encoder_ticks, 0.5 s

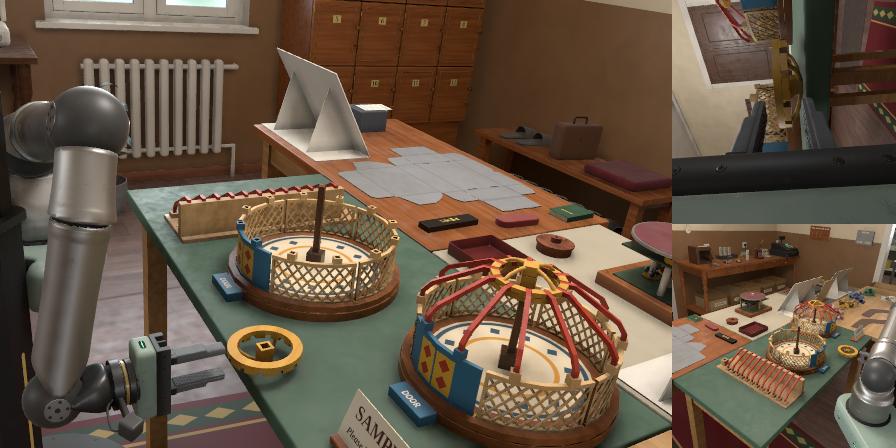R joints 132 64 -15 107 94 103 -81, -185 -434 7, 64 -76 0, 0 0 -100, 34. Torso joints 485. Base. Camera -963 -712 596, 91 14 -39, 19 -98 10
3548,2782,1882,3269,3115,3217,1131,34,485,0,0,2048

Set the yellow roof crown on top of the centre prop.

3540,2772,1922,3274,3133,3177,1134,34,484,0,0,2048
